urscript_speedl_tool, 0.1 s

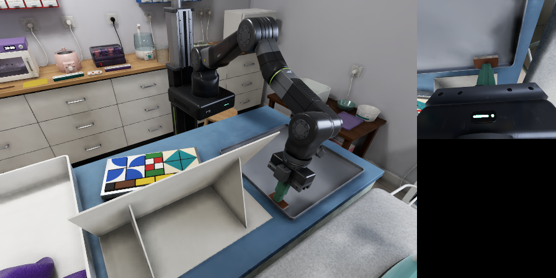R 204 508 424, -17 98 -11, 53 0 -85, 0. Base. Camera 541, 0 58 81, 100 -1 0

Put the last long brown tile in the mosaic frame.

speedl(in_tool([0.004, 0.000, 0.016, 0.00, 0.00, 0.00]), a=5)
rq_move(255)
set_base([0.000, 0.000, 0.00])
